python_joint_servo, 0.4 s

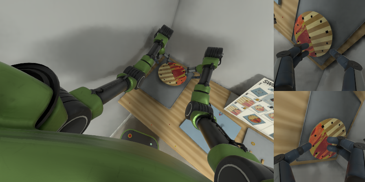R joints 0 36 77 -16 -110 -101, 665 -196 980, -3 42 -91, -8 90 42, 36, tips 0 -27 130, 12 26 131, -12 25 131. L joints -14 50 57 -15 -111 -76, 716 31 1006, 4 -42 -91, -8 90 -42, 55, tips 0 37 145, 12 -36 147, -12 -36 147. Torso joints 653. Base. Camera 96 21 1638, 43 16 -89, 34 -94 0
right.servo_j([0.008, 0.634, 1.341, -0.280, -1.928, -1.767])
right.gripper.move(0.036)
right.move_thumb(0.000, -0.027, 0.130)
right.move_index(0.012, 0.026, 0.131)
right.move_middle(-0.012, 0.025, 0.131)
left.servo_j([-0.247, 0.865, 0.991, -0.263, -1.929, -1.320])
left.gripper.move(0.055)
left.move_thumb(0.000, 0.037, 0.145)
left.move_index(0.012, -0.036, 0.147)
left.move_middle(-0.012, -0.036, 0.147)
torso.move(0.653)
base.move(0.000, 0.000, 0.000)

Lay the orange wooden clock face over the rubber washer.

right.servo_j([0.008, 0.638, 1.352, -0.282, -1.942, -1.770])
right.move_thumb(0.000, -0.028, 0.130)
left.servo_j([-0.247, 0.867, 1.005, -0.264, -1.943, -1.324])
left.gripper.move(0.056)
torso.move(0.629)
base.move(0.000, 0.000, 0.001)
